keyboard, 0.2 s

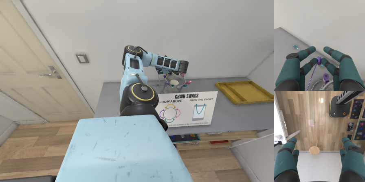R 311 157 -546, 0 100 0, -7 0 100, 112, tips 19 -66 131, 19 66 131, -19 66 131, -19 -66 131. L 182 412 647, -38 52 76, 81 -21 55, 19, tips 19 18 131, 19 -17 131, -19 -13 133, -19 12 133. Base. Head 86 46. Camera 671, 0 72 69, 100 0 0

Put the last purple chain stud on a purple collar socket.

L> d12 f5 s3 i2 q1 l1
